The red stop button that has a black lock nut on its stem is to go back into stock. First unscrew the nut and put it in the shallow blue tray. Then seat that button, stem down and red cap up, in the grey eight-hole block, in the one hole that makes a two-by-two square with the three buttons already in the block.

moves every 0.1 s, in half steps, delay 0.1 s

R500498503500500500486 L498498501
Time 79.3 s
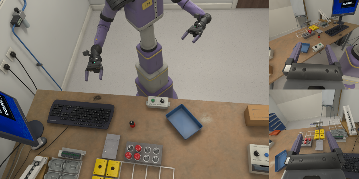C559 R408744413496508400400508504068e426728513 L539762479434509426430527566068e531737548

R508496503498498504500 L499494493503504492500
R522494505496494511500 L500484476506510479500
R539490503494490521500 L502476459509514461500
R555488503490484532500 L498472446513516444500
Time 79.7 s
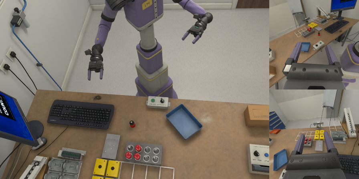C559 R412743414499506400400502501054e427729514 L539759475432520430437532571068e533736548

R566488496489480546500 L499474440512512429500
R569492488490476559500 L505476438509504416500
R567498477492468567500 L509474440500496408500
R562506462496462572500 L516470444490490406500e499504474
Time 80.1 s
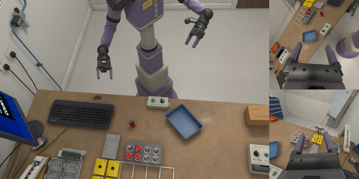C559 R427741412514501401408463486054e434732513 L540754461452561437467554578068e540734543

R556512449502458567500 L521460448479484408500
R552516437511452556500 L525450449471482411500
R550514439524452540500 L526440457465482414500
R552508447536458524500 L528428462463484413500
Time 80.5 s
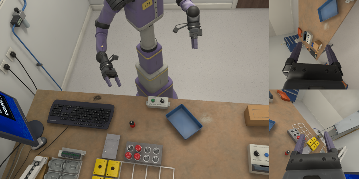C559 R440744399543518411444429458054e419730500 L545745450507564424506576565068e538736538

R551500461552470511500 L527416467463488411500
R546494477565488502500e473454402 L519404467463492408500
R533488490570510498500 L504396468462502404500
R518482500570530498500 L486390465462510401500e506498479
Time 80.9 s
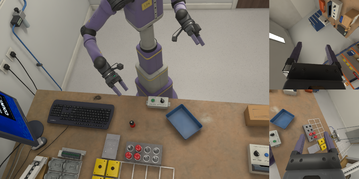C559 R450744390554553435457452424054e405718476 L550725441544522413555571545068e532738535

R505476509564546498500 L467394462465520401500
R495472512556560497500 L452404459471530401500
R487470516546568498500 L446418462476538405500
R483468517536570498500 L449432468481546411500
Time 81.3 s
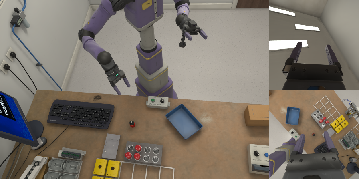C559 R450739392533580449427488433054e405711464 L541703431523471407596519518068e536736529

R482468518524568498500 L460446479488548418500
R483468520516562497500 L475458490496546425500
R484470519510554497500 L491464502502542435500
R485476516507546496500 L508466512505536448500
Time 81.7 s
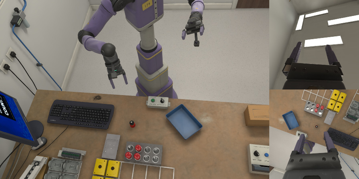C559 R446732395510587453403498475054e406708458 L534692426470466411590460484068e554725523

R489482515503536497500 L514468517507528459500
R492486512502528499500 L516472518506520471500e530454492
R494490508502518499500 L512482514504512483500
L504492507
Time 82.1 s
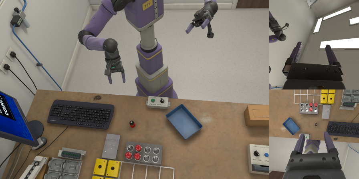C559 R444728397500588453400500501054e407707456 L536686429446482418571439466068e566711522

hold
R500498506 L501498504500500500500
R500498506500500500500
hold
hold
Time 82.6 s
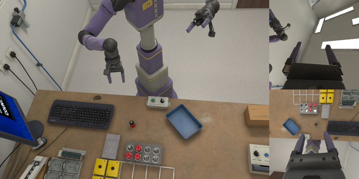C559 R444728397499589454400500502054e407707455 L537686429445484418570438465068e567710522

hold
R501496507 L498498507
R501496510
hold
hold
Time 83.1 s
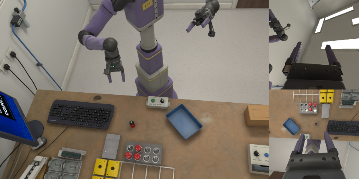C559 R444728397499589454400500502054e407707456 L536686429445483418570438465068e567710522

L501498504
hold
R500502503 L501500504
R500508503e500504494 L500506506e500508494
R500514506e500512494 L500514506e502514496
R500518506e500518494 L501520504e502518496
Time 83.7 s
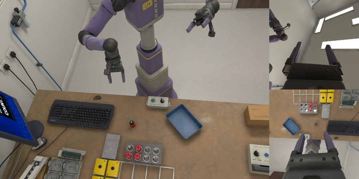C559 R444729397499589454400500502054e407708456 L537686429445483418570438465068e567710522

R500524506e500524494 L501526504e502524496
R501532504e502530496 L501532504e502530496
R500538503e502534496 L500538503e502534496
R498542504e502538496 L500544503e499540496
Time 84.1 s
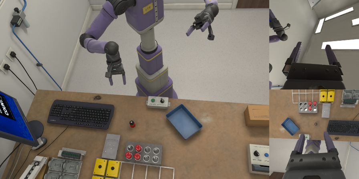C559 R444735397499589454400500502054e406714456 L537693429445483418570438465068e568716523

R500548506e502542499 L500548506e497546497
R500548506e502542499 L500548506e499544498
R500540506e502540496 L501542504e502540496
R500538503500500500500e502540493 L501538504e502538496
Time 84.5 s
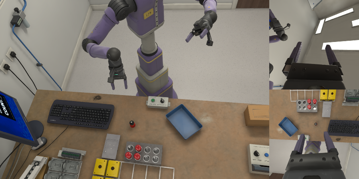C559 R444746397499589454400500502054e406723456 L537704429445483418570438465068e568725523

R500542503e503540495 L501542504e499542496
R501538504e502538496 L501538504e500538494
R500536506e502536496 L498536504e502536496
R498538504e502536496 L498538504e500538494
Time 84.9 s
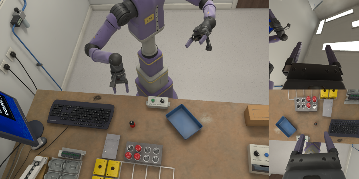C559 R444755397499589454400500502054e407733456 L537713429445483418570438465068e568734523

R500538503e502538496 L501538504e500540494
R500538503e502538496 L501540504e502540496
R501538504e502538496 L501538504e502538496
R501536504e502536496 L500536503e502538496
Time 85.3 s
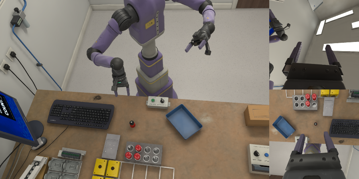C559 R444764397499589454400500502054e407742456 L537722429445483418570438465068e569743523

R498534504e502536496 L498536504e500538494
R498534504e502536496 L500536506e502538496
R501536504e503538495 L501536504e502538496
R501538504e503538495 L501538504e502538496
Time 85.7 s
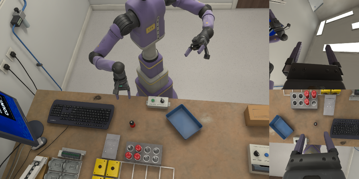C559 R444773397499589454400500502054e407751456 L537730429445483418570438465068e569751523

R500540503e502538496 L501540504e502540496
R498540504e502538496 L500540503e502540496
R498538504e502538496 L500538503e503538495
R500540503e502540496 L501540504e502540496
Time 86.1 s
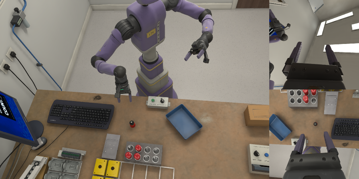C559 R444782397499589454400500502054e407760456 L537740429445483418570438465068e570760523

R501538504e503540495 L501538504e502540496
R501540504e502540496 L500540503e502540496
R498538504e502538496 L500540503e502540496
R498538504e502540496 L501538504e502540496
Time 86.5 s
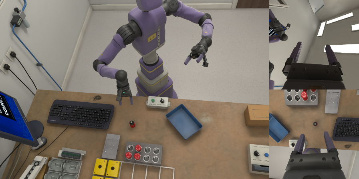C559 R444791397499589454400500502054e407769456 L537749429445483418570438465068e571768523

R501540504e503540495 L501540504e502540496
R501538504e503538495 L500538503e503538495
R500536503e503538495 L500536503e503538495
R500536503e503538495 L498536504e503538495
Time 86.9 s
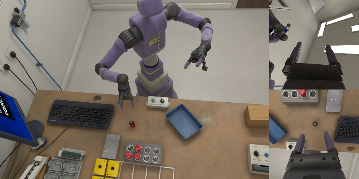C559 R444800397499589454400500502054e407779456 L537758429445483418570438465068e572777523

R500540503e502540496 L500540506e502540496
R498540504e503540497 L501542504e502542496
R498536504e503538495 L500536503e503538495
R500536503e503540495 L500536503e503538495
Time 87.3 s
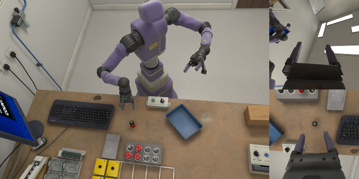C559 R444809397499589454400500502054e408788456 L537767429445483418570438465068e573786523

R500538503e503540495 L501538504e505538496
R501538504e503540495 L501538504e505540496
R501538504e503542495 L500538503e503540495
R500536503e503540495 L500534503e506536495
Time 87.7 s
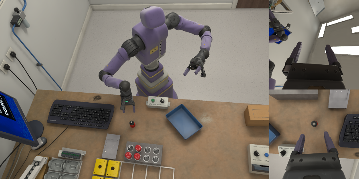C559 R444818397499589454400500502054e408798456 L537776429445484418570438465068e574794523

R500530503e503538492 L498530504e508532493
R500522503e503530492 L498524504e506526495
R500516503e503520495 L501516504e505518496
R498510504e502512496 L501510504e502510496
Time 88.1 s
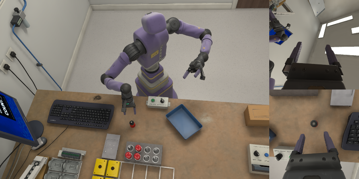C559 R444825397499589454400500502054e408807455 L537783429445483418570438465068e575801522

R498504504
L498500504
hold
hold
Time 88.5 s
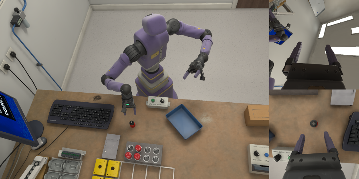C559 R444826397499589454400500502054e409809455 L537784429445483418570438465068e576802522

hold
R502516493500504500496
R501532483500510500500
R502540477498512501500
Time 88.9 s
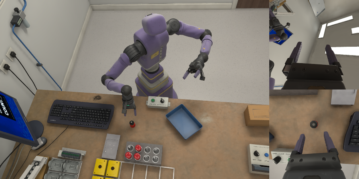C559 R444829396498589454400500505052e409809455 L537784430445483418570438465068e576802522

R503544476498512501500
R500542479499508498500
R498534483499504498500
R498528489
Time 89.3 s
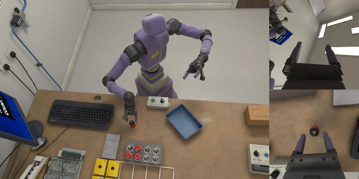C559 R444839390494589454401500512050e410809453 L537784429445483418570438465068e576802522

R499522493
R500510497
hold
R500498503
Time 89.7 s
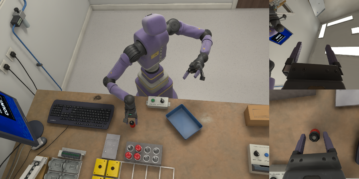C559 R444843388494589454401500513050e411810453 L537784429445483418570438465068e576802522

R500500503500500500460
R500500503500500500460
R500498503500500500460
R501498504500500500466
hold
